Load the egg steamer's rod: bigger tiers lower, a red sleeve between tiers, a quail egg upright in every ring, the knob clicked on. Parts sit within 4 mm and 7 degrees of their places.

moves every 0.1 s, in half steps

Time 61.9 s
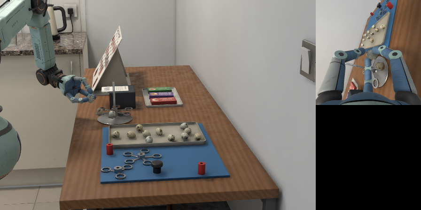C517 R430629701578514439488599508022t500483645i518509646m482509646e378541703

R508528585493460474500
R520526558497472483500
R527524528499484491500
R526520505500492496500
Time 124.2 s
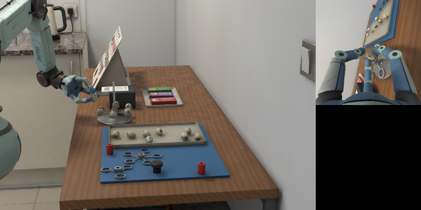C517 R432630705579515441495598518022t500483645i518509646m482509646e378545704

R513522555472470501500
R520522528484482501500
R520520506493492500500
R513510499
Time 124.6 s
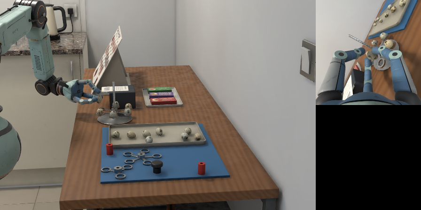C517 R436634716589506455492600498022t500483645i518509646m482509646e377552707

hold
hold
hold
hold
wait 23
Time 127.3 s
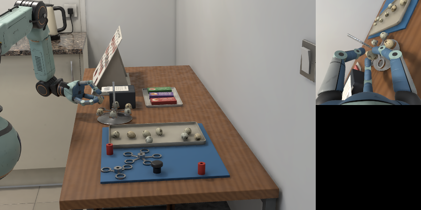C517 R437635715589506455492600498022t500483645i518509646m482509646e377553706

R501500497502492499500
R501500494504484500500
R500500493504476500500
R499500491504472500500
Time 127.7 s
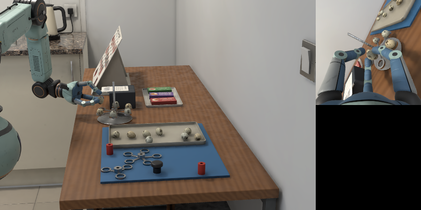C517 R437635715594507468493600500022t500483645i518509646m482509646e377550706

R499502491504476500500
R500502493504482500500
R501500497503490501500
hold
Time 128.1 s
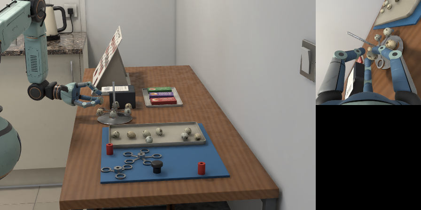C517 R437635714597507479493600501022t500483645i518509646m482509646e377547705

hold
hold
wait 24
R500514512
R501526521498502501500
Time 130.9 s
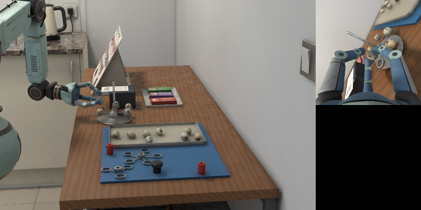C517 R437635714597507479493600501022t500483645i518509646m482509646e377548705

R503528520
R503524512
R500522504
R500520500
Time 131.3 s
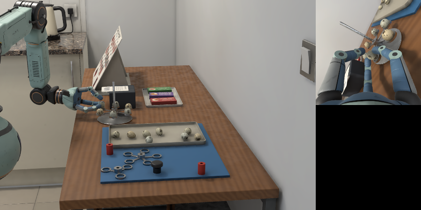C517 R437642718597508478492600501022t500483645i518509646m482509646e377554707

hold
R500504500
Rt500497500i498501499m502501499
Rt500492501i504504500m497504500
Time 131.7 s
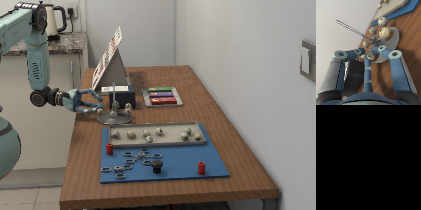C517 R437643718597508478492600501023t500482645i518509646m481509646e377555707

Rt500489501i507506500m494506500
Ri507505501m494505501
hold
Rm498501500
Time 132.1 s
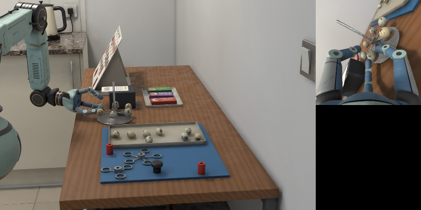C517 R437643718597508478492600501040t500472646i524514646m476514647e377555707

hold
hold
R482494504
R463488509500502500500i499499500m501500500
R450482510501506502500t500503499i495497498m504497498
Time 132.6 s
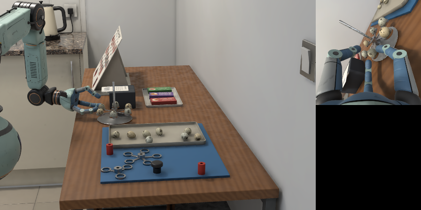C517 R433642719597508477492600501042t500471646i525514647m475514646e374554708

R445480510500510504500t500503500i497499500m502499500
R445474506502518508500t500503499i496498499m503498499
R450470498505526511500t500501501i500500501m500500501
R464468484507530512500t500502500i497498499m503498500
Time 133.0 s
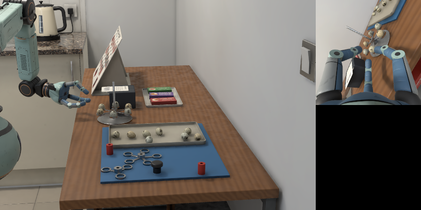C517 R422637719593514466487599504034t500474646i521512646m478513646e366548707

R481466469508534514500t500498501i501500501m499501501
R503464451509542515500t500499500i501501500m499500500
R522464437513550518500
R538468425520560518500m499500500
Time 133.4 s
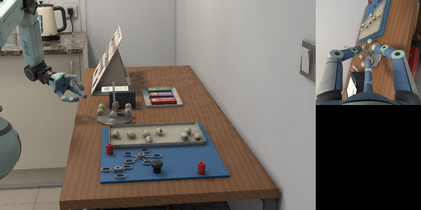C517 R420630711580525445480597515035t500473646i522513646m478513646e372537702

R548472418526568519500
R553476418529572517500
R551480419532572513500
R548482421533570508500
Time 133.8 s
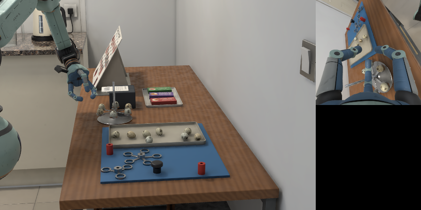C517 R430625690535551421485586548036t500474646i522513646m477513646e390525690

R546484422534570505500
R545486421533570501500
R545488421533570496500
R542490420534570491500
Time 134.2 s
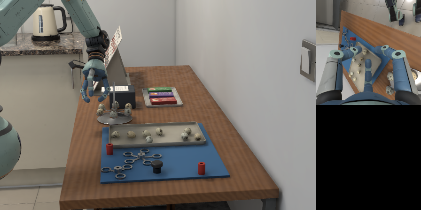C517 R438623672494571429517570569036t500474646i522513646m477513646e404515672

R540492417535570488500
R537494416533568485500
R537496416530568479500
R535498412528568476500
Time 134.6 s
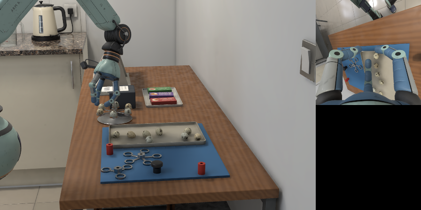C517 R445622655474587459561548563036t500474646i522513646m477513646e410505651

R532502410526568474500
R530506404523568472500
R529512402519568470500
R524520405516564469500
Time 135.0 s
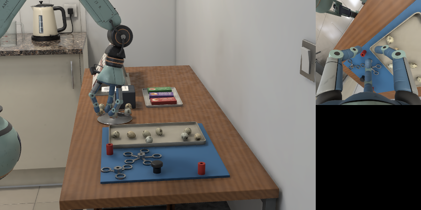C517 R452624635480597488593523529036t500474646i522513646m477513646e408498633

R519528409512558469500
R513538426508548474500
R507546446505536481500
R502546473502522487500
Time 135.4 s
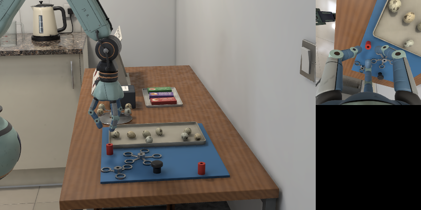C517 R455632619497600500600503493036t500474646i522513646m477513646e410497624

R500540488500512493500
R499522498
R500506500
R500500500500500500500
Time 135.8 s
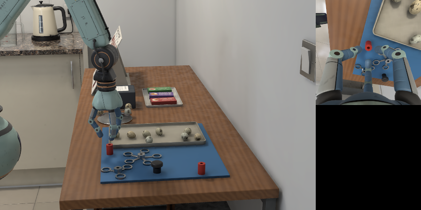C517 R455638617500600500599500488036t500474646i522513646m477513646e413500623

hold
hold
R501514502
R499526503
R501532502
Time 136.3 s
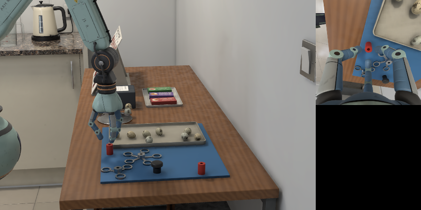C517 R455641618500600500599500488036t500474646i522513646m477513646e415501623

R501532502
R501526502499500498500
R498520501t500505500i496497500m505498500
R500512500t500511500i490494500m510495500
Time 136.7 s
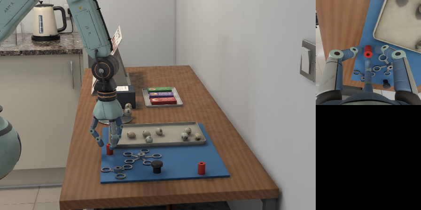C517 R455646618500600500599500488036t500474646i522513646m478513646e419505623

R500506500t500511500m510495500
Rt500503499i496498499m504498499
Rt500506497i492495496m508495496
Rt500510495i487493493m513492493
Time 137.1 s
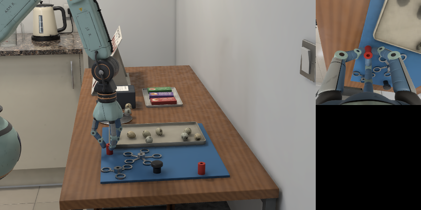C517 R455647618500600500599500488018t500483646i514508646m485509646e420505623

Rm513492493
hold
R500498500
R500482500
R498462501
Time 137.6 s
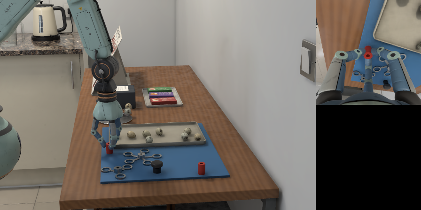C517 R455646618500600500599500488016t500484646i513508646m486508646e419504623

R499440510501496502500
R499424524501490502500
R499418552501484502500
R497418579503478501500
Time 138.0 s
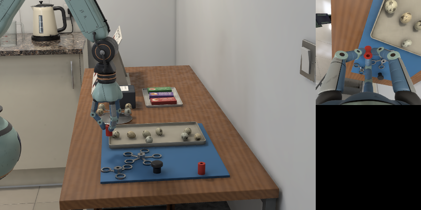C517 R455633622500600500600500493016t500484646i513508646m486508646e407496626

R496424601503474501500
R497430613501470502500
R495438618502468503500
R494444624504466502500
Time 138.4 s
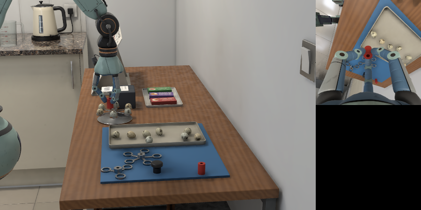C517 R454615647499600501599501516016t500484646i513508646m486508646e396490633

R493450626503466501500
R493456626500468500500
R495460630500468500500
R495464630500470500500
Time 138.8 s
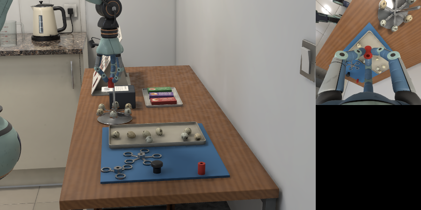C517 R453604675499600500592501540016t500484646i513508646m486508646e393491640

R494472631502474499500
R495478625502476499500
R495490606502482499500
R495502580502488499500
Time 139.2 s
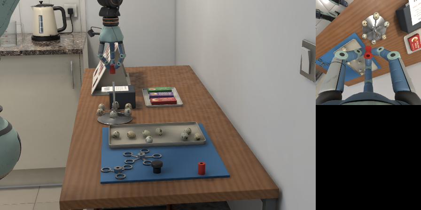C517 R453599699500600499584501554016t500484646i513508646m486508646e395496651

R496514551502492499500
R498522527
R500518512
hold
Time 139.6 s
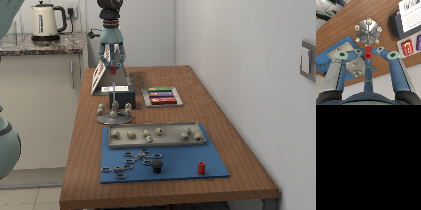C517 R452603709500600500581500558016t500484646i513508646m486508646e397499656

hold
R500498500500498500500
R500500500
R500500500500500500500i489493494m512491493
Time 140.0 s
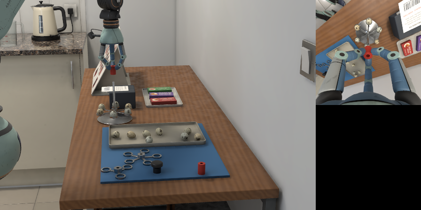C517 R453603709500600500581500559016t500484646i513508646m486508646e397499656

hold
hold
hold
R500516500
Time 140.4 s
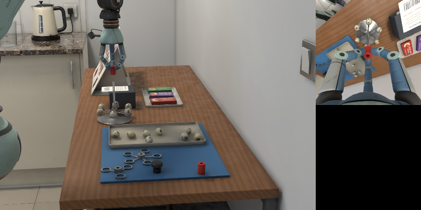C517 R453603709500600500581500559016t500484646i513507646m486508646e397499656

R502532499497500499500
R502536499
R500530500
R497528499
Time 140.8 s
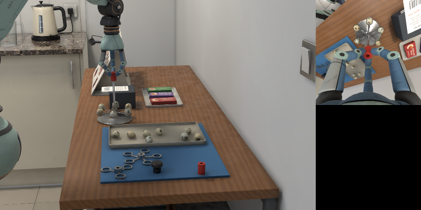C517 R453610709500600499581500559016t500484646i513507646m486508646e399501658

R499530498
R500542500
R500556500
R500568500
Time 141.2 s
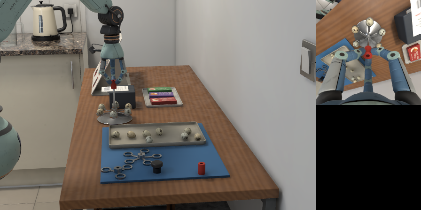C517 R453619709500600499581500559016t500484646i513507646m486508646e402505661

R502574499
R502570499
R499562498
R499546498
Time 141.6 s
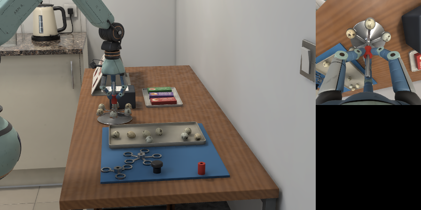C517 R453632709500600499581501559016t500484646i513507646m486508646e407512666

R499528498t500507497i492496496m509494495
R499514498t500502499i497498499m503498499
Rt500499500i501500500m499500500
Rt500496500i502501500m497501500
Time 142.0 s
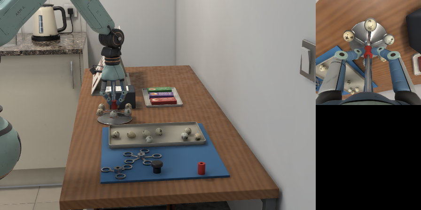C517 R453638709500600499581500559017t500483646i514508646m486508646e408514667

Rt500495500i504502500m496502500
Rt500493500i506504500m493503500
Ri506504500m495503500
Rt500497501
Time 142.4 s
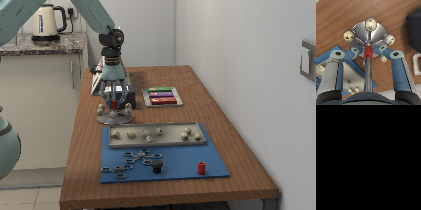C517 R453638709500600499581500559031t500476646i520511646m480511646e408514667

hold
hold
R501482502
R501460502m500500501
